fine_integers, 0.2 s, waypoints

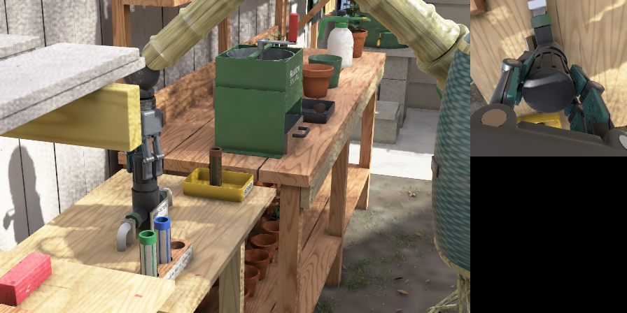R 843 -155 154, 0 1 -100, 74 -67 0, 51. Camera 505 1356 731, 8 -94 -34, -100 -8 1
84287,-15531,15414,-28629,-12786,-65,5065

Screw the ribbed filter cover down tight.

84243,-15638,15285,-30814,-5883,221,4090
